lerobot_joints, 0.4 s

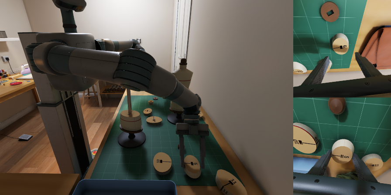R joints 91 24 -125 78 -102 83 -33, 685 -325 37, 2 -55 -84, 100 4 1, 68. L joints 93 70 -123 121 -143 57 -91, 586 444 69, 53 14 -84, -27 96 0, 84. Torso joints 699. Base. Camera 563 -780 528, -13 91 -40, 99 13 -2
{"right_j1.pos": 90.8, "right_j2.pos": 23.8, "right_j3.pos": -124.9, "right_j4.pos": 78.3, "right_j5.pos": -102.5, "right_j6.pos": 83.0, "right_j7.pos": -32.5, "right_grip.pos": 53, "left_j1.pos": 93.3, "left_j2.pos": 69.6, "left_j3.pos": -123.0, "left_j4.pos": 120.8, "left_j5.pos": -143.0, "left_j6.pos": 57.4, "left_j7.pos": -91.0, "left_grip.pos": 66, "t1.pos": 698.6, "forward.pos": 0.0, "left.pos": 0.0, "turn_left.pos": 0.0}

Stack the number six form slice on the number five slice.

{"right_j1.pos": 98.6, "right_j2.pos": 27.3, "right_j3.pos": -120.2, "right_j4.pos": 87.1, "right_j5.pos": -91.9, "right_j6.pos": 93.7, "right_j7.pos": -19.5, "right_grip.pos": 49, "left_j1.pos": 93.3, "left_j2.pos": 69.6, "left_j3.pos": -123.0, "left_j4.pos": 120.8, "left_j5.pos": -143.0, "left_j6.pos": 57.3, "left_j7.pos": -91.0, "left_grip.pos": 66, "t1.pos": 698.6, "forward.pos": 0.0, "left.pos": 0.0, "turn_left.pos": 0.0}
